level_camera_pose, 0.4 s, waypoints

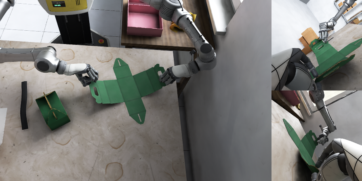R -128 885 521, 52 78 -35, 85 -44 29, 4, tips 17 36 122, 18 67 124, 7 47 80, -11 43 71. L 228 884 548, -42 90 -14, 85 44 30, 5, tips 17 -36 122, 18 -67 124, 7 -47 80, -11 -43 71. Base. Camera 944, 8 87 48, 100 -9 0
R468721380552578465585456529004t500500500i500500500m500500500r500500500 L557721387458590486585544530005t500500500i500500500m500500500r500500500 B500500500

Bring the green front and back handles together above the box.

R469720381551578465586457529000t502508500i501492500m500500501r501500500 L556720386458590486585544530000t501494500i501507500m500500501
